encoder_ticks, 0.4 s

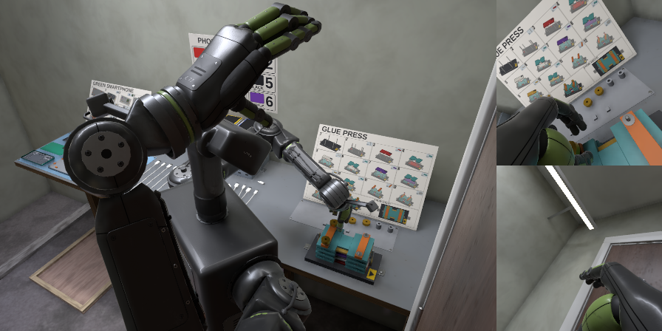R joints 51 140 51 91 -55 73 -140, 57 -203 770, 91 15 -39, 39 4 92, 96, tips 15 -12 123, 21 106 124, 4 106 125, -13 107 122, -28 104 102. L joints 95 20 -103 107 60 -98 123, 477 68 108, 0 1 -100, -82 -57 0, 30, tips 15 -24 124, 24 -69 125, 7 -70 126, -10 -40 66, -21 -39 60. Torso joints 443. Base. Camera -173 -555 920, 38 74 -55, 87 -49 -4
2634,3637,2631,3084,1421,2884,457,96,15,-12,123,21,106,124,4,106,125,-13,107,122,-28,104,102,3134,2271,872,3266,2733,936,3443,30,15,-24,124,24,-69,125,7,-70,126,-10,-40,66,-21,-39,60,443,0,0,2048

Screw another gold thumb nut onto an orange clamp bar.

2634,3637,2630,3086,1421,2883,458,96,15,-12,123,21,106,124,4,106,125,-13,107,122,-28,104,102,3135,2325,866,3331,2720,933,3455,30,14,-24,124,24,-70,125,6,-70,125,-10,-40,66,-21,-39,60,444,0,0,2048
